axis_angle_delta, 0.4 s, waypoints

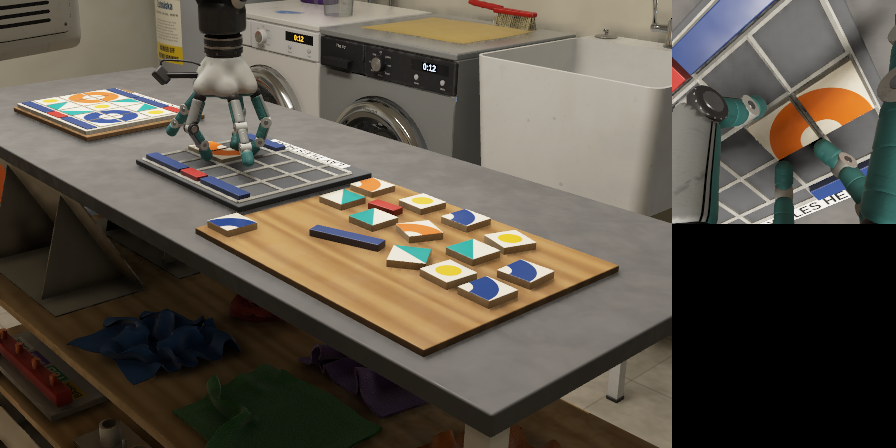R 637 104 32, 0 0 -100, 95 -30 0, 58, tips 0 -37 147, 110 -35 132, 22 30 147, -22 30 147, -110 -36 132. Base. Camera -452 -782 436, 79 49 -36, 53 -85 1

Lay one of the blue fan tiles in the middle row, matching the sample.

position: -0.5 -1.5 2.2; rotation: -0.09 -0.13 0.99 0.5; gripper: 5.8; thumb: 0.0 0.0 0.0; index: 0.4 -0.2 -0.3; middle: 0.1 0.0 0.0; ring: 0.0 0.0 0.0; little: -0.2 -0.1 -0.2
